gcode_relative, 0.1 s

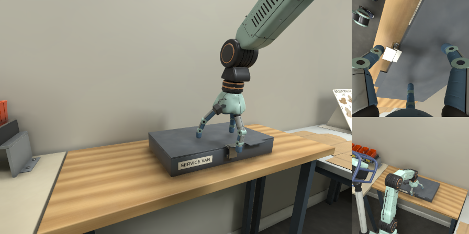R 453 -1 78, 14 0 -99, 99 0 14, 134, tips 0 -69 148, 67 39 146, -67 40 146. Base. Camera 35 352 268, 89 -39 -23, -40 -91 0

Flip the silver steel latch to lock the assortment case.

G91 G1 X-5.0 Y0.3 Z13.4 A0.0 B0.0 C0.0 S134.4
M100 (thumb) 0.0 -2.2 -0.4
M100 (index) -1.5 -0.9 0.5
M100 (middle) 1.9 -1.4 0.4
